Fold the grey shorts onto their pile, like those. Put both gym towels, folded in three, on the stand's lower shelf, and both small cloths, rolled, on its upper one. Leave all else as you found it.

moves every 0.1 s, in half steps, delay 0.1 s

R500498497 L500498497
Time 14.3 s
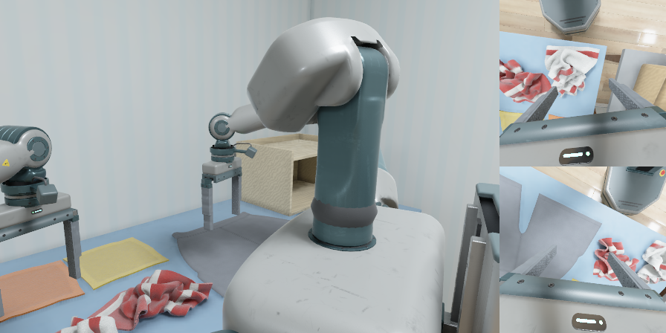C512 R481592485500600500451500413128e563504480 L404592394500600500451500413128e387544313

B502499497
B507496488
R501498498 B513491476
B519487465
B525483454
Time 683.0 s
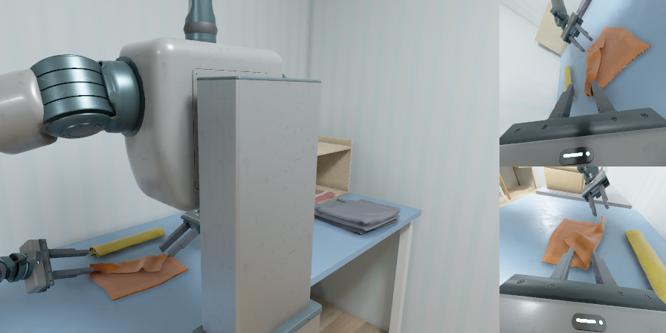C512 R431631518437545437429501571043e543552567 L381625487550534580542571443044e329539380

R537450483493500509500 L529464431488496470500
R538454474493500509507 L540466434487498469507
R539456467493500509500 L550470435485498468500
R540460460492502507503 L556474440484500472503
R539462457492502507500 L562482442483502476500
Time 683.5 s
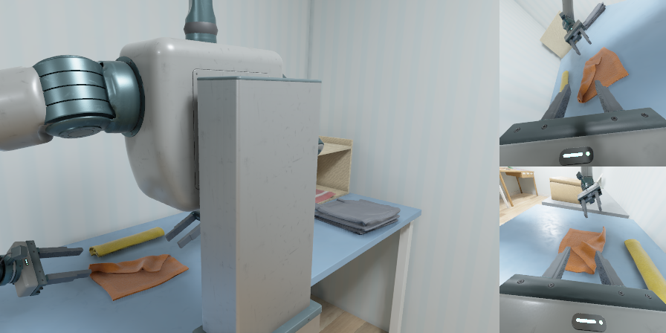C512 R438621515435539435429500571061e552548566 L386618474555530578556556439061e328532371

R540464453493504505503 L568486444482506478503
R542466451495504506500 L571490447482506481500
R543468450495504506500 L571490449482506481503
R543468450495502506500 L572490448482506481500
R535474456496502505500 L559492458487506484500
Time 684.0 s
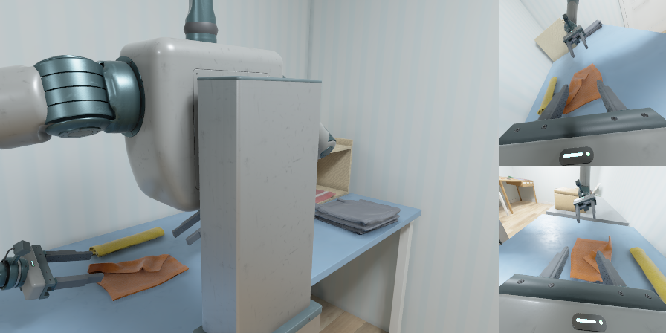C512 R446614506432534435431500573067e562545563 L399616462561531573562539432070e328530368

R522482472 L538494472492504491500
R508492486499500502503
hold
hold
R501498498
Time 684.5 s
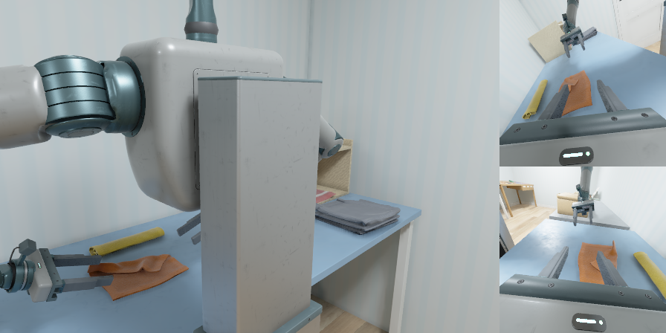C512 R450611500431531435432500573070e567544561 L407615457565531570563530428070e328530367

hold
hold
B504498501
B513492502
L499500502 B523486504
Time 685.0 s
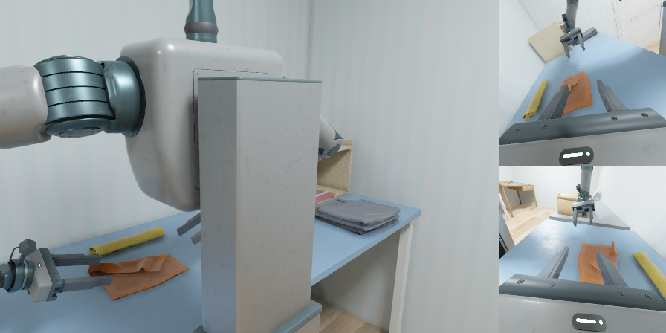C512 R450611501431531435431500573070e566544561 L407615457565531570563530428070e328530368

B526485505
B520489503
hold
hold
hold
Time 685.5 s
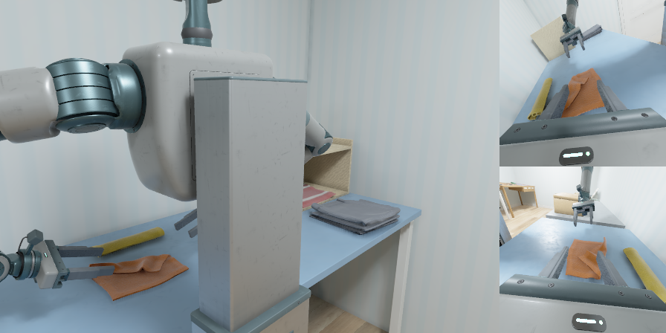C512 R446612513432531434431501572070e562544573 L403615469564531570563530428070e325530378

hold
hold
hold
hold
hold
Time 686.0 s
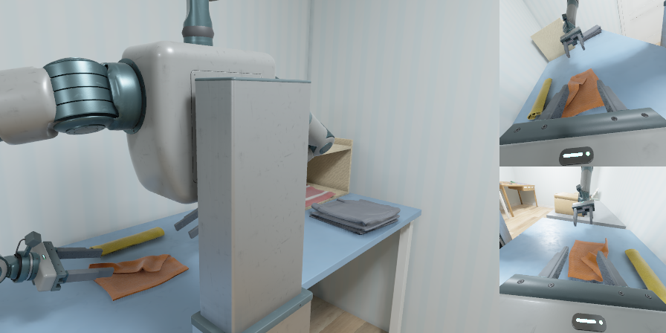C512 R446611511431531434431500572070e562544572 L403615468564531570564530429070e325530377

L502498494500500500500
hold
L501498498
hold
hold
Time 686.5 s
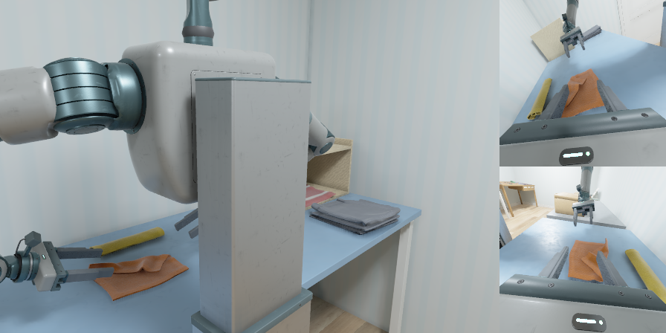C512 R447611511431531434431500572070e562544573 L403615467564531570564530429070e325529377

hold
R502498497498500499500
R502498497497502498500
R501498498494502495500
R500498497492504494500
R500498497487504490500 L501500498
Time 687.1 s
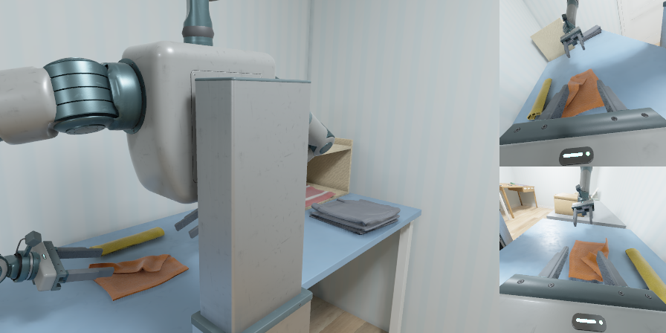C512 R447611511431531434431502573070e562544573 L404615467564531570563530429070e325529377

R499496494486506486500
R499496494482506483500
R501496493479508481500
R501496493475510480500
R499496494472510478500
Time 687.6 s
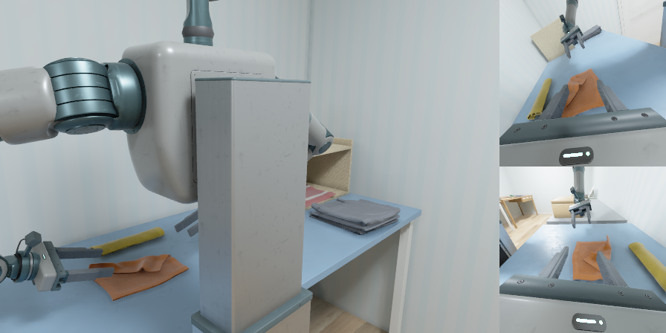C512 R446611510432530434435517574070e561544573 L404615467564531570564530429070e325530377

R501496493470512473500
R499496492467512471500
R499494492465512467500
R499494492462514467500
R499494492460514463500
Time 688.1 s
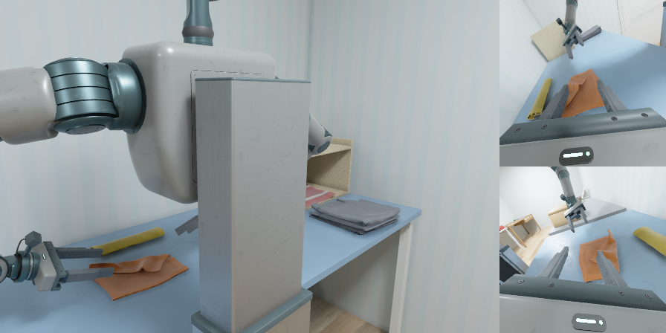C512 R446610509432529433447545572070e560543574 L404615467564531570563530429070e325530377

R499494492457516461500
R499494492454516458500e492502504
R500494490452516457500
R499494492449516454500
R499494492449518452500
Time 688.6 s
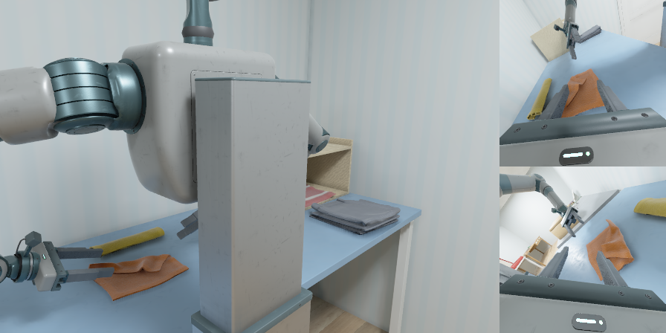C512 R446609508432527431472577557070e558543575 L404615467564531570563530429070e325530377

R499494492446518449500
R499496492446518446500
R499496492444518445500e488500506
R499494492442520444500
R499494492441520443500
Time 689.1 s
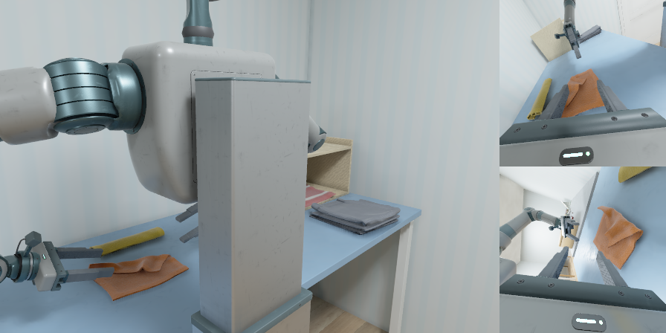C512 R445608506433525430511597524070e555542577 L404615467564531570564530429070e325530377

R501494493441520440500
R499496494439520439500
R499496494437520437500
R499496494437520437500e487496507
R499496494437520437500
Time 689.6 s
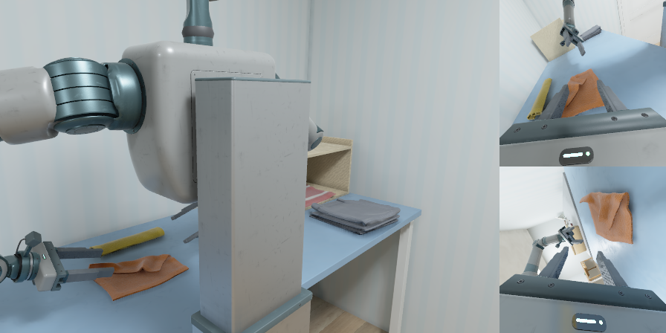C512 R445607505433523430551583479070e553541579 L404615467564531570564530429070e325530377

R501498496437522434500
R501498496436522433500
R501498498436522433500e487492510
R501498498436520433500
R501498498436520433500e487492510
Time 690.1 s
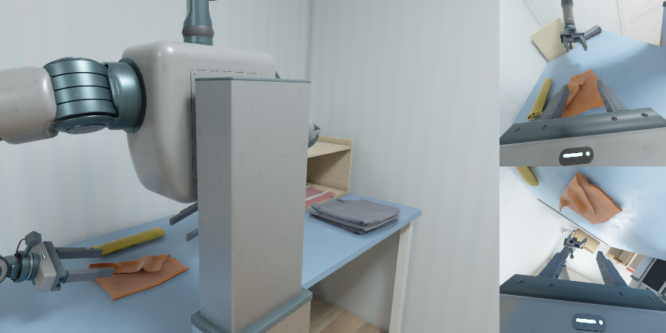C512 R444607504433522430573534441070e550539581 L404615467564531570563530429070e325530377

R501498498437520432500
R501500498437522432500
R503500500438522433500e487490507
R502500501438522433500
R503500502439522436500
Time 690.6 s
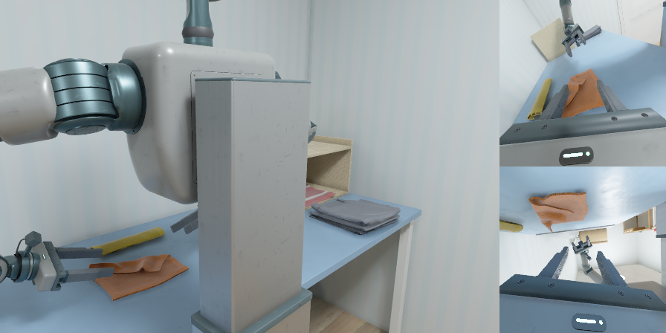C512 R445607505433523430563468429070e547537583 L404615467564531570564530429070e325530377

R503502502439522436500e485490509
R503502502440522437500
R503502502443522437500e489490507
R502502504445520438500
R502502504443520439500e488490508
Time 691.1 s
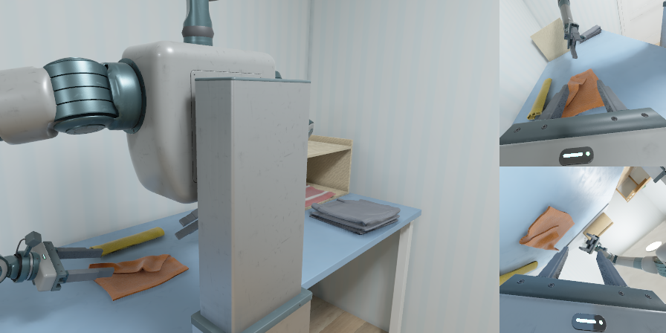C512 R445608505432523430526419448070e545535584 L404615467564531570563530429070e325530377

R503502505445522441500
R503502505448522443500
R503504505450520444500e489488507
R503504505452520448500
R503504505453520450500
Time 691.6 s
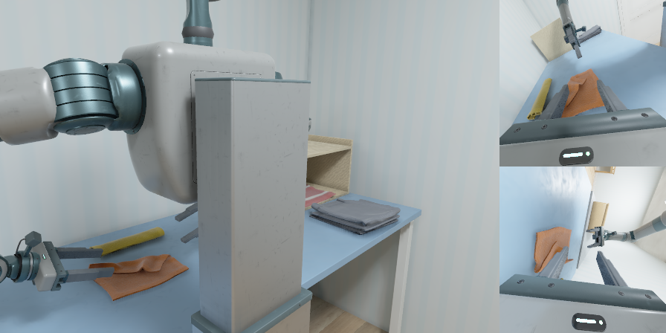C512 R445608507432525431481403483070e543532586 L404615467564531570564530429070e325530377

R503504505455520451500
R503502505458520453500e489488507
R503502505459518455500
R505502507461518459500e496490505
R505504507464516461500e495494503
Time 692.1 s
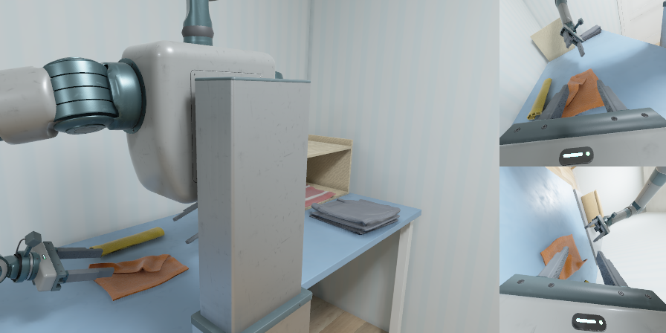C512 R446609508432527432449416518070e541530587 L404615467564531570563530429070e325530377

R505504507467516464500
R503502505471514466500
R502502504471514469500
R502502504474512472500
R502502504477512474500e494498501
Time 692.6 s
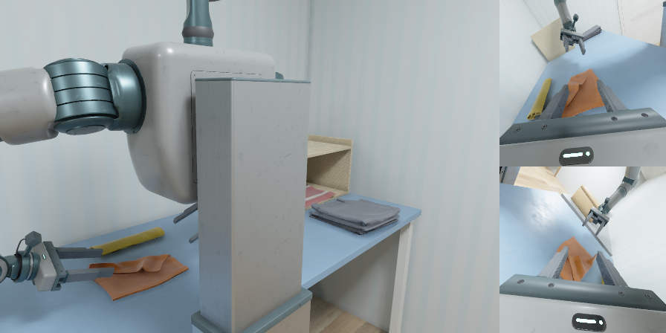C512 R446610510431529433433439542070e540528588 L404615467564531570563530429070e325530377

R505502504479510478500
R505500504482510481500
R503500502485508483500
R502500501488506486500
R502500501490506490500
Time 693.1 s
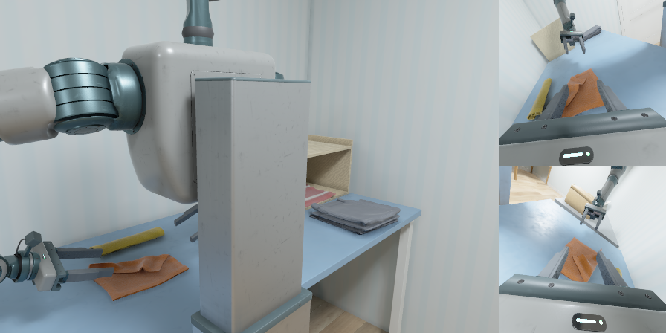C512 R447611511431530434428458555070e539527588 L404615467564531570563530429070e325530377

hold
R503500500497502498500
L501498498
hold
hold
